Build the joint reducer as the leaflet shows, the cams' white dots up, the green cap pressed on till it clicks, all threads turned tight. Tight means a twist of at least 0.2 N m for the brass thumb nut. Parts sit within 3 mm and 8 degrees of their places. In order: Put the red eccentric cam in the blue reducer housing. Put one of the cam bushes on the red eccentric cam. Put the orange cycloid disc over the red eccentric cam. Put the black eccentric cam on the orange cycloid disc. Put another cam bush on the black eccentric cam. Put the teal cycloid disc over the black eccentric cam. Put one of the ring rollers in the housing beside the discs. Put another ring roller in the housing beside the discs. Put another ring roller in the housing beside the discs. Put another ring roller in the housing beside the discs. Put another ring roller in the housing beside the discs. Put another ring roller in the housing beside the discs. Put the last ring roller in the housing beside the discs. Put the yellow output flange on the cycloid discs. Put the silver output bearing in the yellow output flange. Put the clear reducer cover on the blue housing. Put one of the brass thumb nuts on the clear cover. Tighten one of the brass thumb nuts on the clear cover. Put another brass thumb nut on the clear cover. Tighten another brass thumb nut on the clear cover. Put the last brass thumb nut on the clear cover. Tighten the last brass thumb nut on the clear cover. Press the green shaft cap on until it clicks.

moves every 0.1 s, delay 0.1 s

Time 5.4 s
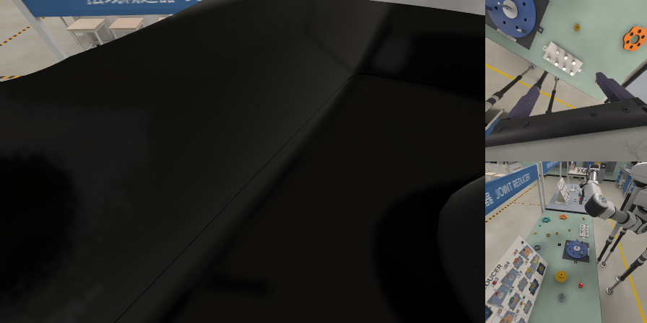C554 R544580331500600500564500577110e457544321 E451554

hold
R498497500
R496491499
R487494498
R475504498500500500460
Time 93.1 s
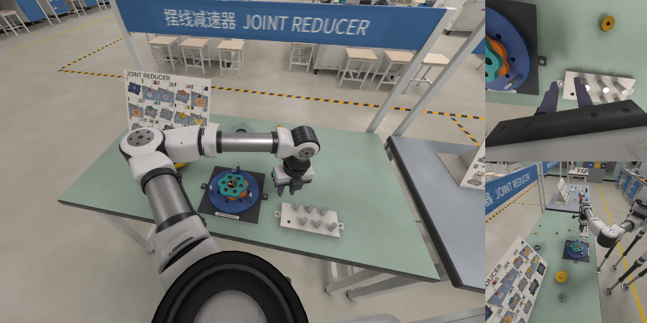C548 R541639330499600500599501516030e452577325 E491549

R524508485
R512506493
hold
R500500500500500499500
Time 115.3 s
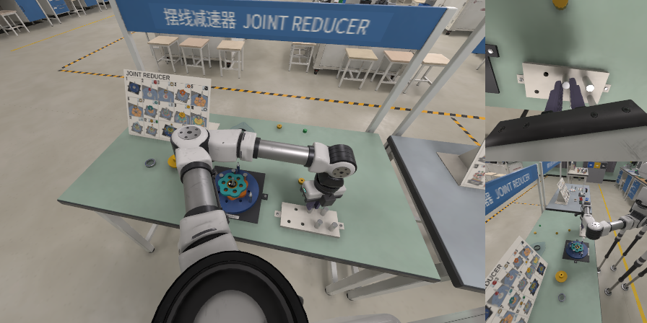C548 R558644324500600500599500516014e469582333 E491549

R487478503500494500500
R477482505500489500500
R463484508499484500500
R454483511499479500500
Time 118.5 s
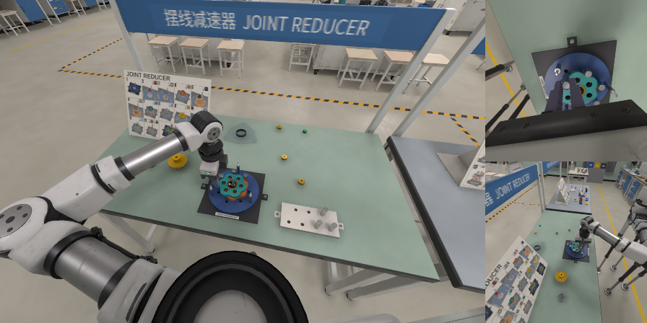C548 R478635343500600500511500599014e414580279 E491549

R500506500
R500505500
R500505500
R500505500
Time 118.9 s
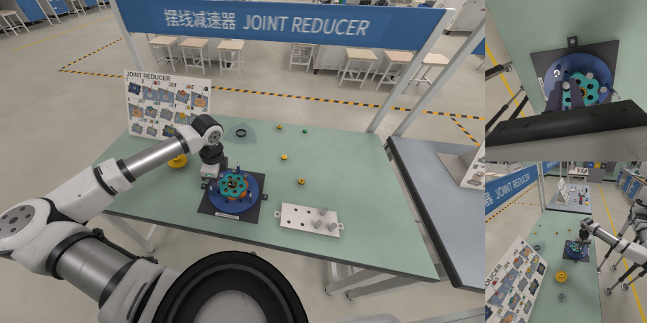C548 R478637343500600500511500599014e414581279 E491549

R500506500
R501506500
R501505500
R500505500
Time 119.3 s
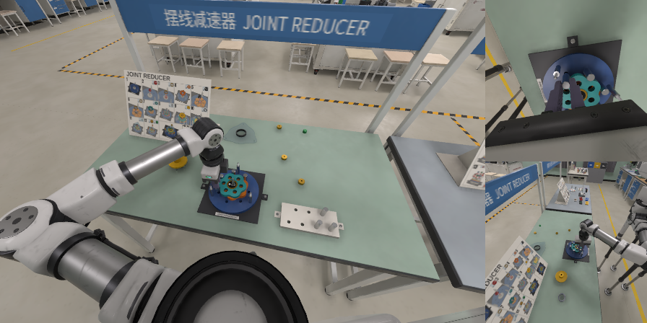C548 R478640343500600500511500599014e414583279 E491549

R500505500
R500505500
R500505500
R500505500
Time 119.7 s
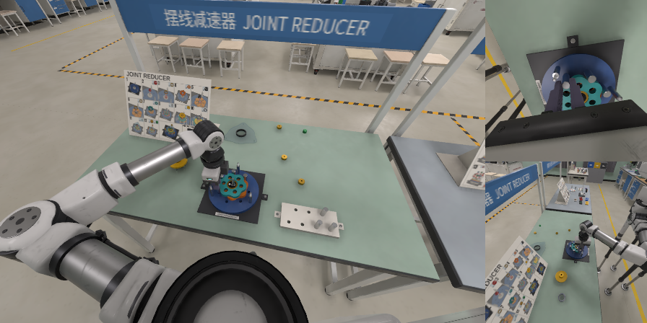C548 R478642343500600500511500599014e414584279 E491549

R500505500
R500505500
R499504500
hold
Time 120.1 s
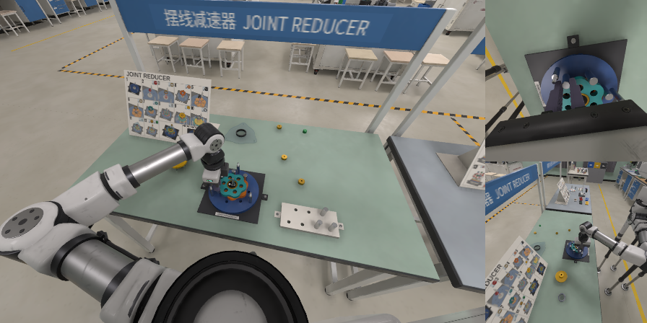C548 R478644343500600500511500599014e414585279 E491549

hold
R500501500500500500510
hold
hold
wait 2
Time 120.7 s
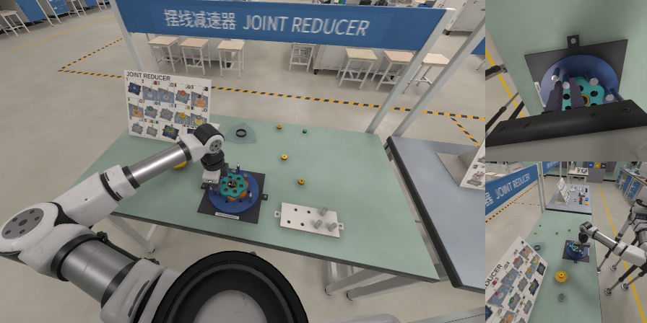C548 R478645343500600500511500599024e414585279 E491549

hold
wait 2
R500487500
R501474499
R505472498500502500500
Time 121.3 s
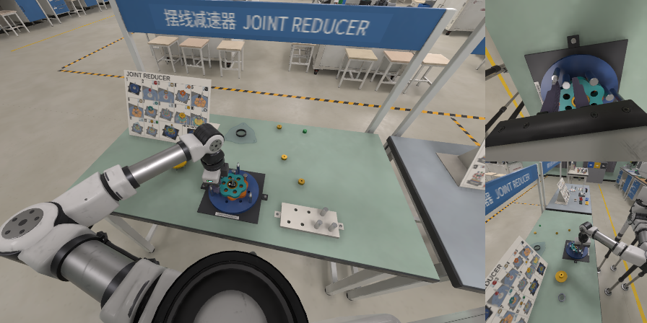C548 R478643343500600500511500599024e414584279 E491549

R512480496500505500506
R526488491500512500500e505496514
R540493485500518500500e510499523
R549498481500522500500e515501530
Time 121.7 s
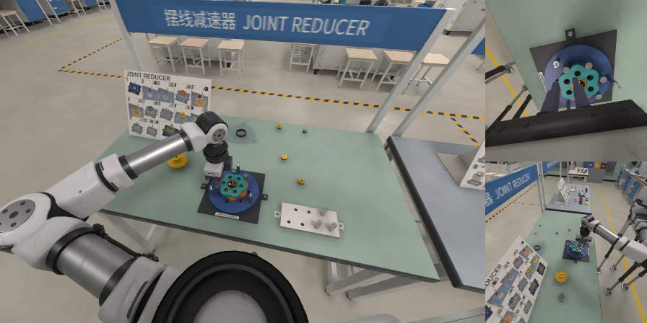C548 R483634341500600500519500598024e415579282 E491549

R552502480500523500500
R553505479499524500500
R553505479499524500500
R553505479500524500500
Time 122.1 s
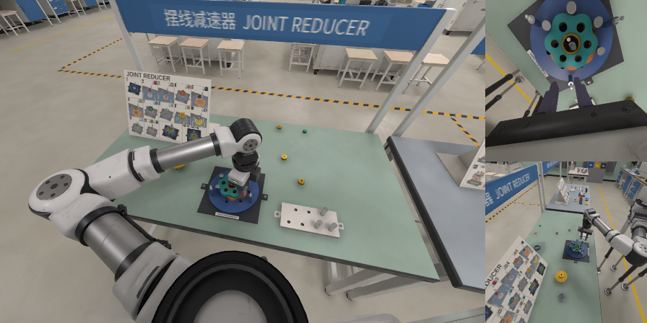C548 R505634333500600500550500587030e422579296 E491549

R553505479500524500500
R553505480500524499500e541505541
R554505480500524499500e546506540
R554505479500523499500e552505538
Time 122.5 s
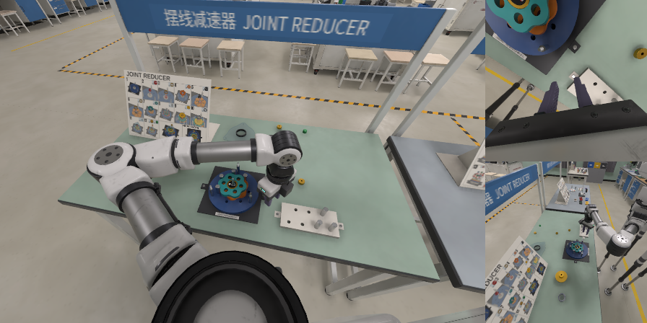C548 R530636323500600500580500561030e443580319 E491549

R553505479500523500500
R552506479500524500500
R550506481500523500500
R540507485500518499500
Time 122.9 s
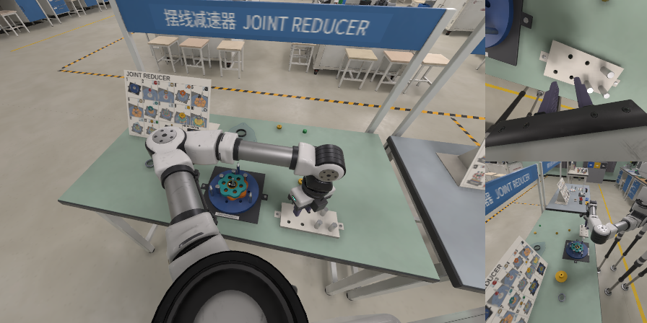C548 R552639314499600500596500530030e467581332 E491549

R527509490500511499500
R512506495500505499500
R504502498
hold
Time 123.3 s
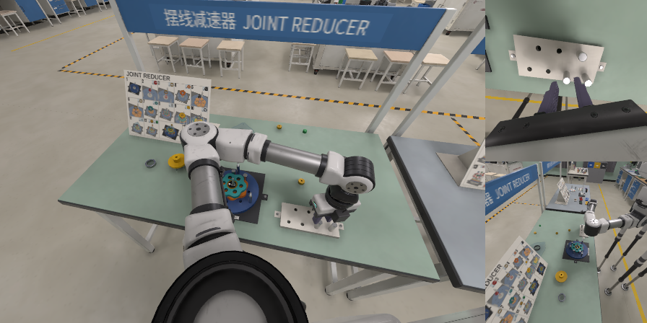C548 R562641311500600500599500516030e475582335 E491549

R500500500499500500500
hold
R500500500500500500500
R500500500
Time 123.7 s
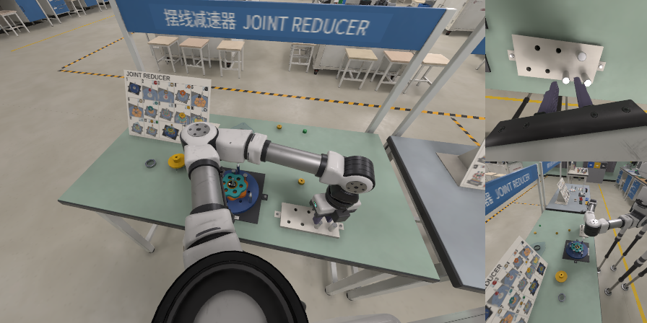C548 R562641311500600500599500516030e475582335 E491549

hold
hold
R499505500
R499509500
R500511500
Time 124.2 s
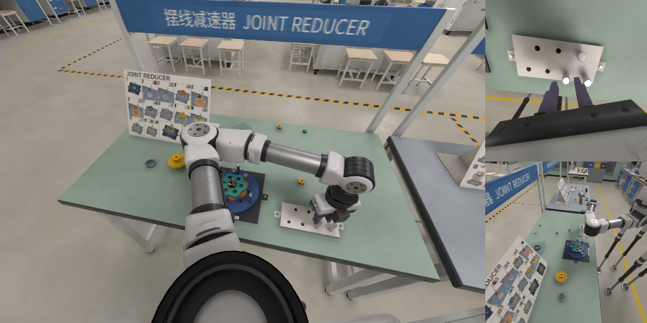C548 R562643311500600500599500516030e474583335 E491549

R500510500
R500506500
R500502500
hold
